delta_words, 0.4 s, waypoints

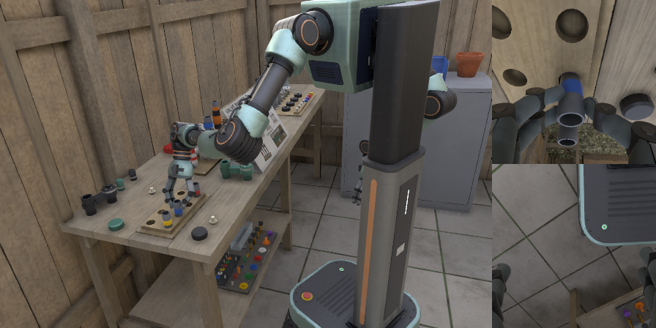R 462 831 1327, 0 100 0, -78 0 -63, 126, tips 0 -75 146, 12 74 147, -12 74 147. L -272 609 995, -15 91 -38, 93 0 -37, 17, tips 0 16 144, 12 -18 146, -12 -18 146. Base. Camera 1451, -3 43 90, 100 8 0

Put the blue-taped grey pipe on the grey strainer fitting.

R away 1 tipaway 0 L up 44 away 9 tipaway 0 close 15t500470483i500527488m500527487 B500499500
